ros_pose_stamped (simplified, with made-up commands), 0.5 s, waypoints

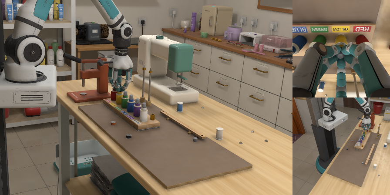R 440 213 912, 0 0 -100, 61 79 -1, 10, tips 0 -16 147, 13 -4 146, 7 9 147, -7 10 147, -13 -5 147. Camera 179 -1447 1410, 21 93 -31, 98 -21 5
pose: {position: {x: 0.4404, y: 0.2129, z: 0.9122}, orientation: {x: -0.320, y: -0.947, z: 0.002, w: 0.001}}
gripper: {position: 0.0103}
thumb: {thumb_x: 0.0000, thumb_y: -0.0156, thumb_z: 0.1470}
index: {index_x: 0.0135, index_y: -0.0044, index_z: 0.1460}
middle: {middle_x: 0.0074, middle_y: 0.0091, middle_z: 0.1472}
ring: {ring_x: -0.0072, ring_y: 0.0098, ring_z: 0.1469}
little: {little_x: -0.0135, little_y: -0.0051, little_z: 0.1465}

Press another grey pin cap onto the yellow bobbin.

pose: {position: {x: 0.4422, y: 0.2119, z: 0.9238}, orientation: {x: -0.320, y: -0.947, z: 0.003, w: 0.002}}
gripper: {position: 0.0198}
thumb: {thumb_x: 0.0000, thumb_y: -0.0221, thumb_z: 0.1469}
index: {index_x: 0.0196, index_y: -0.0064, index_z: 0.1458}
middle: {middle_x: 0.0114, middle_y: 0.0148, middle_z: 0.1469}
ring: {ring_x: -0.0113, ring_y: 0.0155, ring_z: 0.1467}
little: {little_x: -0.0199, little_y: -0.0068, little_z: 0.1462}
